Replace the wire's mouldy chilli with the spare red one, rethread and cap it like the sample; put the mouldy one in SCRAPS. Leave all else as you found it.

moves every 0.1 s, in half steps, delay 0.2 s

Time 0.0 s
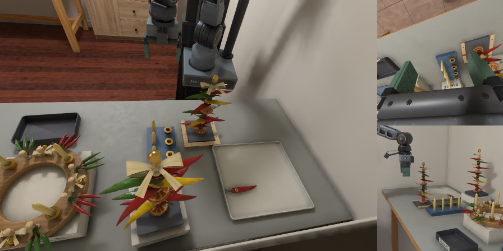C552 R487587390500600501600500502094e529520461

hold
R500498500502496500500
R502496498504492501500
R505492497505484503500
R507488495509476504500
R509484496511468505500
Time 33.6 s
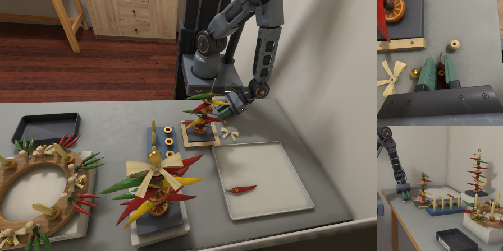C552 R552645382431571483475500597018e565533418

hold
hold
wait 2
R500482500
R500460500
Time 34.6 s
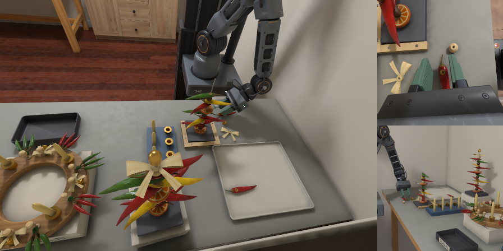C552 R553635382432571483476500597032e558526428

R498386500500506502500
R496386499
R487390487502504500500
R473394476500506500500
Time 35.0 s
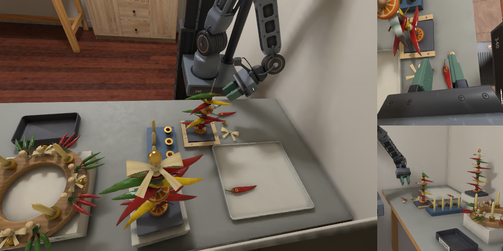C552 R552611382431571485479501598032e547520443

R454410457500506502500
R441422442500506502500
R433432434
R431436432500504502500
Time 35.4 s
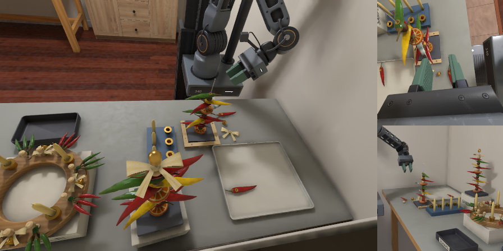C552 R546590375431571487482500598032e542519448

R431440433500504502500
R435444434500504502500
R450456450
R467472466500502502500
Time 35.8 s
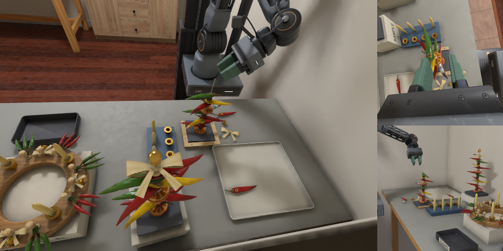C552 R531577361430571490486500599032e542520444

R483486484
hold
hold
hold
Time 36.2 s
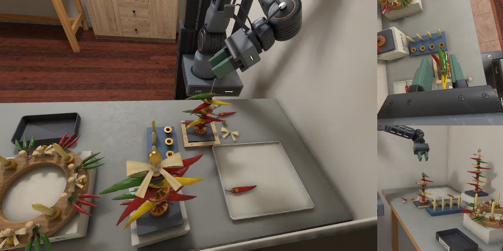C552 R525571355430571491487499599032e542520441

R500512498
R500526498
R500548498
R500566500
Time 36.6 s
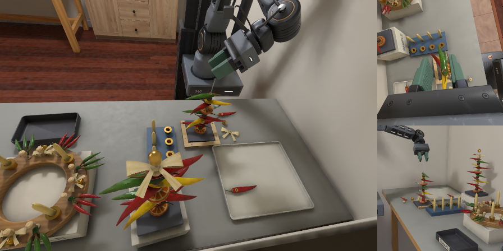C552 R525574355430570491487500599032e542520440

R498574500
R498574498
R500556498
R502534500
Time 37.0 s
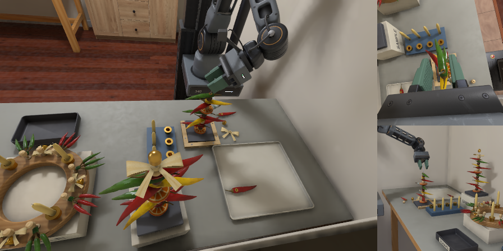C552 R525589355429570491487500599032e543521436

R502514502
R500504500
hold
R500500500500500500483
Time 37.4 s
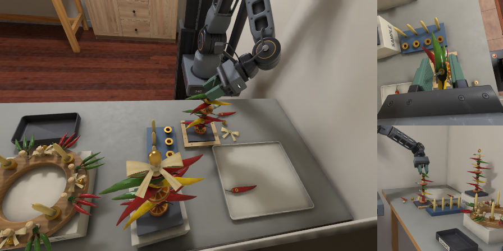C552 R525593355430570491487500599032e543522434

hold
R500500500
hold
hold
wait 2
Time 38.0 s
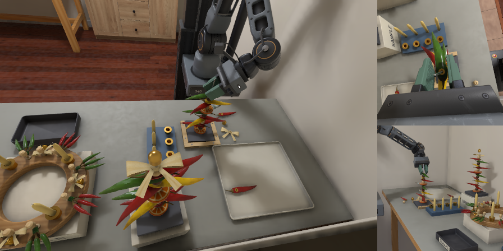C552 R525593355430570491487500599019e543522434

hold
hold
hold
R500484498
R500464500
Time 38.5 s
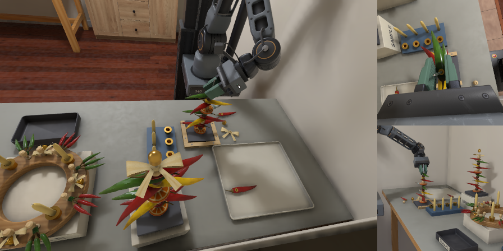C552 R525593355430570491487500599018e543522434

R500434500
R500410500
R501408496
R505424487497502503500
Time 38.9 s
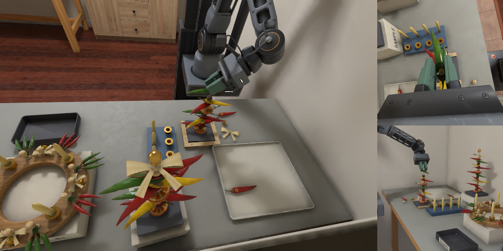C552 R525583355430570491487500599018e542521439

R516470465492506508500
R525520442489510514500
R531556427488512518500
R533570425486512517500
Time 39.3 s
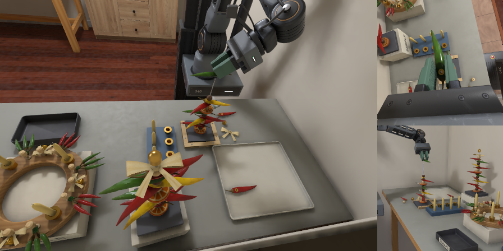C552 R527572350427567490490503599018e544522433

R529578433486506517500
R524586438487502513500
R512594447492502507500
R499602457498504500500
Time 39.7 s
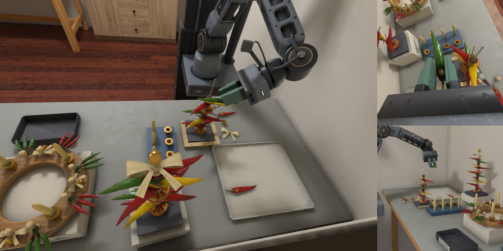C552 R534587335418556490496512599018e551531414

R488606471504508491500
R479608483510512484500
R475608490510514482500
R475608492510514482500
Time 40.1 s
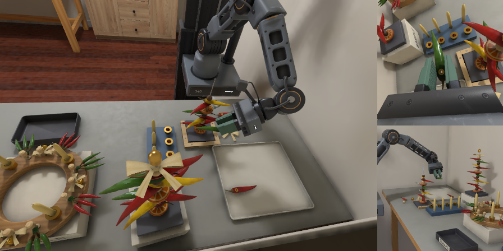C552 R533608327419558494501511599018e553541401

R477608493510514484500
R479606493509514486500
R486590497506508489500
R492568498501504494500
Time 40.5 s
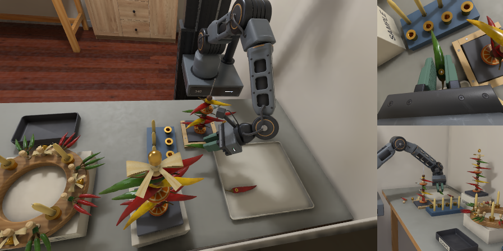C552 R528632325427568508513503599018e551553390

R498542500
R500524500500500498514
hold
R500500500500500500500
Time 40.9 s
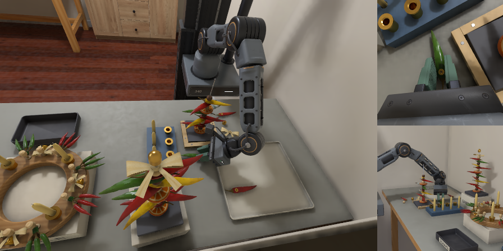C552 R527645325430570511516501599018e550559386

hold
R500500500
hold
hold
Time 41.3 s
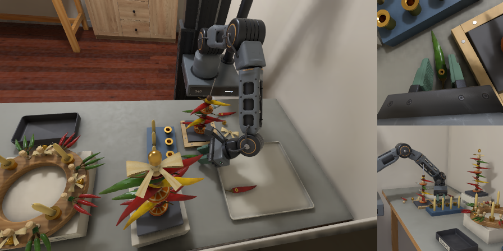C552 R527645325430571511516500599032e550559386

hold
R500484500
R500462500
R500432500
R500408500
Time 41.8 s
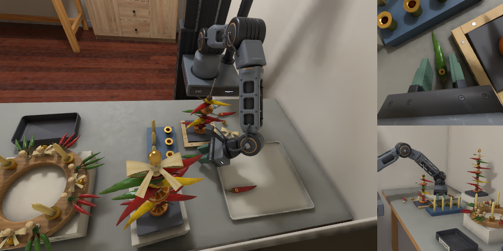C552 R527642325430571511516500599032e550557387

R500392502
R500388502500498500500
R499388504
R499390506
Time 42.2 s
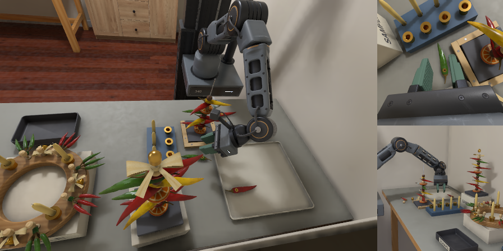C552 R527620325430571510515500599032e549547395

R499390512
R500392520
R499394533500498500500
R497400542
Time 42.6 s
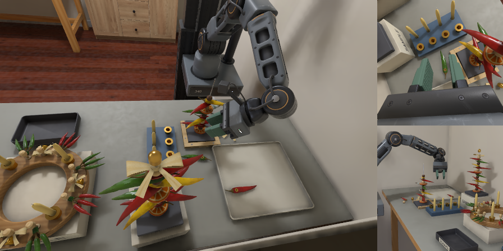C552 R527597328430571510515501599032e548538403

R496408556
R497420571
R496440585502498500500
R496460591
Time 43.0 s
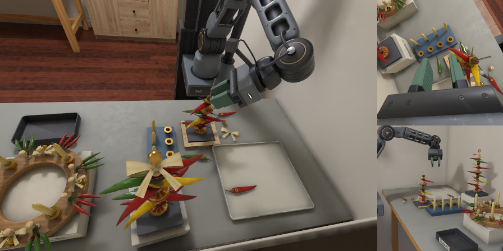C552 R526577339430571509514501599032e546528417

R496480575
R497494549
R499502522
hold
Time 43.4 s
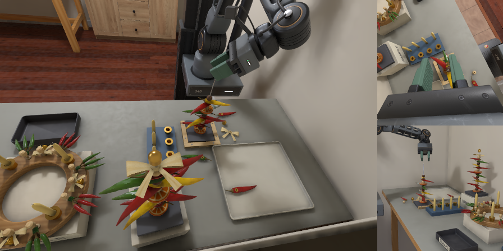C552 R525571355430571509513500599032e543522432

hold
hold
R500500500
R500502500
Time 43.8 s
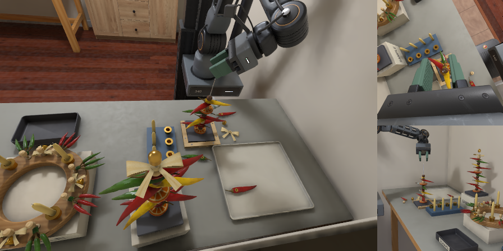C552 R525571356430571509513500599032e543522433

R500512500
R500528500
R500554500
R500578498
R500588498
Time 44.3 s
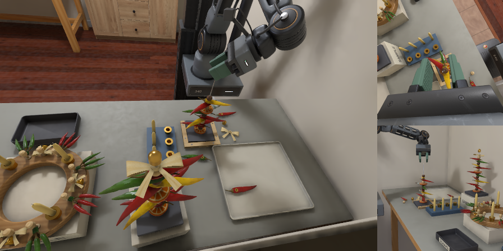C552 R525576356430571509513500599032e543522432

R500586500
R500564500
R500540500
R500518500
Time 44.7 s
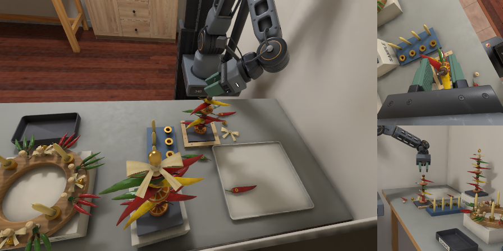C552 R525593356430571510513500599032e544524427

R500506500
hold
R500500500500500500483
hold
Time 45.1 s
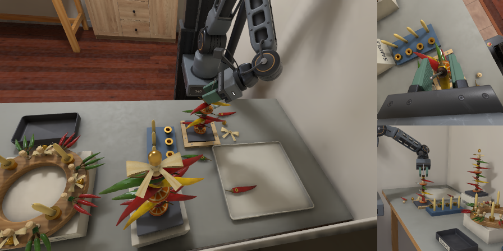C552 R525597356430571509513500599032e545524426

hold
hold
hold
hold
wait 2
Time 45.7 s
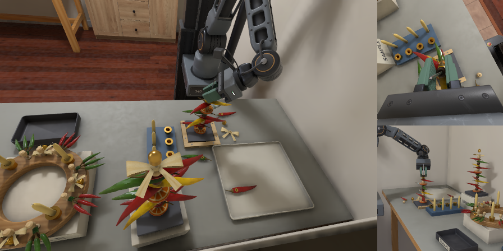C552 R525597356430571509513500599019e545524426

R500484500
R500464500
R500436500
R500416500
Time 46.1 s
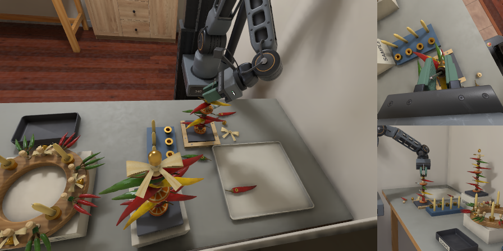C552 R525595356430571509513500599019e544524427

R500402502
R499406506
R500438527
R499476549
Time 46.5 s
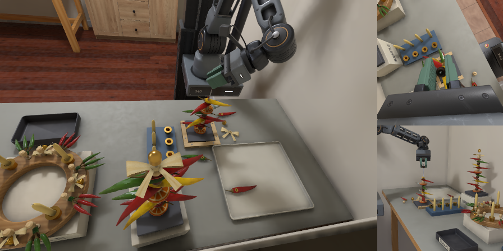C552 R525577356430571509513500599019e543522433

R499516571500502502500
R500544584
R501560588
R502566584500502498500
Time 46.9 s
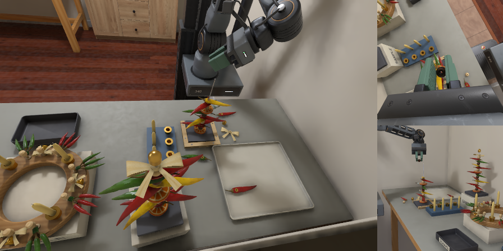C552 R525574368429570509513500599019e541520445

R504572575
R506580565
R512590548
R513598532500502500500
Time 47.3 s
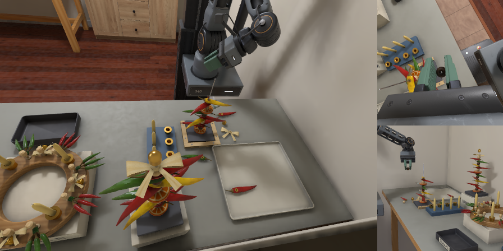C552 R526589385430571510514501599019e538519455

R513602517
R510604508500502498500
R507606504
R505606503
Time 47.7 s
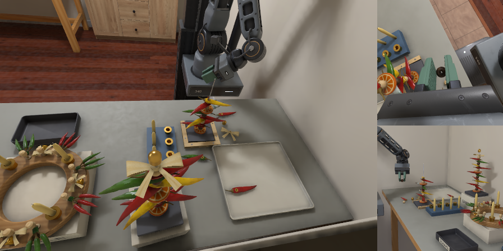C552 R528610391429570510515501599019e542520444

R503604503
R502600500
R500584500500502500500
R500564500
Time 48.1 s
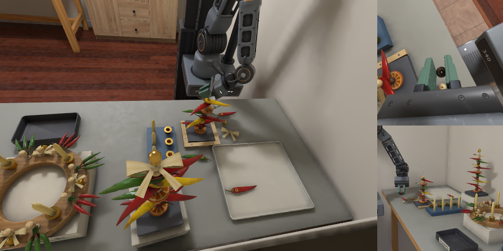C552 R529632392430570511516500599019e550525425

R500540500
R500520500500500498513
R500508498
hold
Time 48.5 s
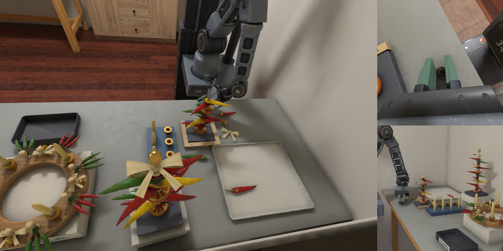C552 R529645392430570512517500599019e553531415

hold
hold
hold
hold
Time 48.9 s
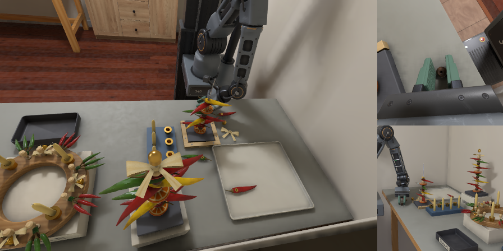C552 R529645392430571512517500599031e553531415

hold
R500486500
R500466500
R500440502
R500416502500498500500
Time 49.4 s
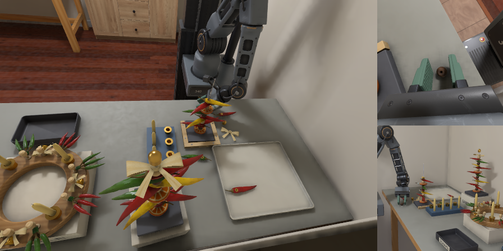C552 R529643392430571512517500599032e552529418

R500402502
R500398500
R500398498
R499396496
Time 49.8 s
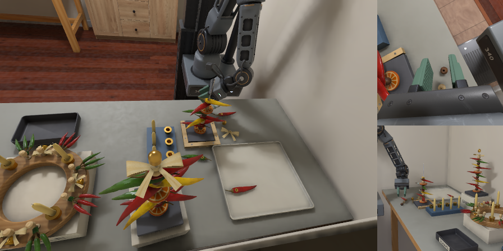C552 R529625392430571511516500599032e545521437

R498396489
R498396483
R497400475500498502500
R495402466
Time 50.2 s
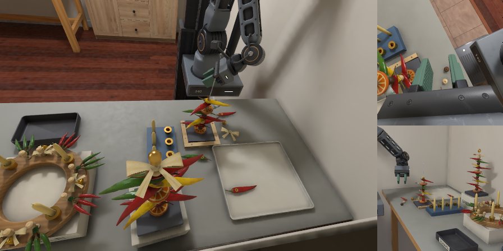C552 R529603390431571511516500599032e540519452

R494408454
R493416439
R492428425
R490442416
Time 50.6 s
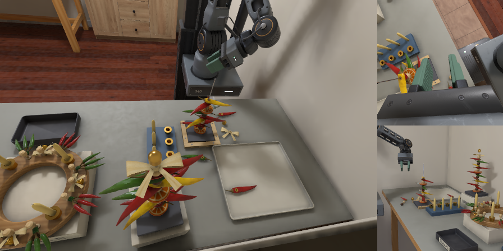C552 R528583382430571510515501599032e539519453

R489460410
R489476410500498502500
R491490428
R494498454
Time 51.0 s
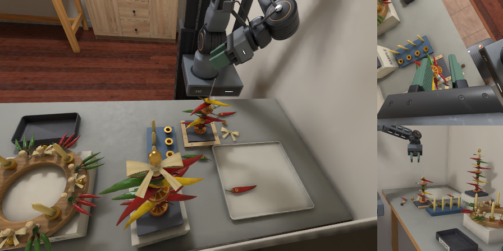C552 R526572365430571510515500599032e542521439

R497500477
hold
R500500498
hold
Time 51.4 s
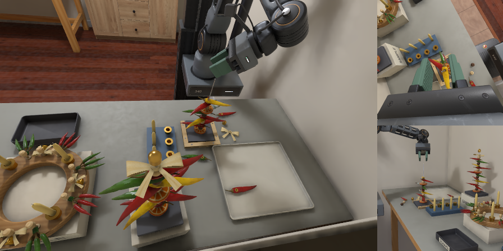C552 R525571356430571510514500599032e543522433

hold
hold
R500516500
R500534500
R500562500
